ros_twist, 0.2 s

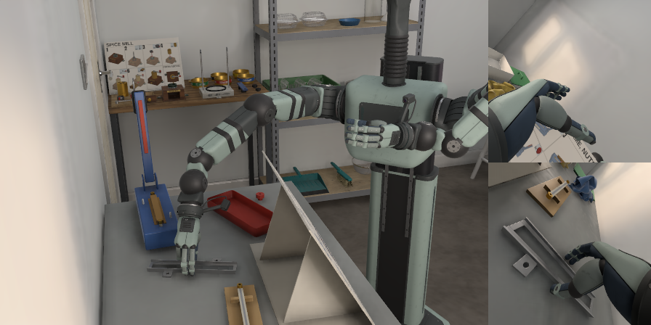R 703 -266 14, 3 -3 -100, 90 43 2, 52, tips 12 6 104, 20 70 106, 5 70 105, -8 35 51. L 485 49 356, 37 -91 17, -92 -39 -10, 81, tips 13 10 103, 18 -89 104, 3 -89 105, -11 -90 102. Base. Camera 1606 509 755, -77 -52 -37, -54 84 -4

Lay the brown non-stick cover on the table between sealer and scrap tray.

right_twist: {linear: {x: 0.000, y: 0.000, z: 0.000}, angular: {x: 0.00, y: 0.00, z: 0.00}}
right_gripper: {position: 0.050}
right_thumb: {thumb_x: 0.005, thumb_y: 0.011, thumb_z: 0.000}
right_index: {index_x: 0.000, index_y: 0.000, index_z: 0.000}
right_middle: {middle_x: 0.000, middle_y: 0.000, middle_z: 0.000}
right_ring: {ring_x: 0.000, ring_y: -0.002, ring_z: 0.008}
left_twist: {linear: {x: 0.000, y: 0.000, z: 0.000}, angular: {x: 0.00, y: 0.00, z: 0.00}}
left_gripper: {position: 0.081}
left_thumb: {thumb_x: 0.000, thumb_y: 0.000, thumb_z: 0.000}
left_index: {index_x: 0.000, index_y: 0.000, index_z: 0.000}
left_middle: {middle_x: 0.000, middle_y: 0.000, middle_z: 0.000}
left_ring: {ring_x: 0.000, ring_y: 0.000, ring_z: 0.000}
cmd_vel: {linear: {x: 0.000, y: 0.000}, angular: {z: 0.00}}
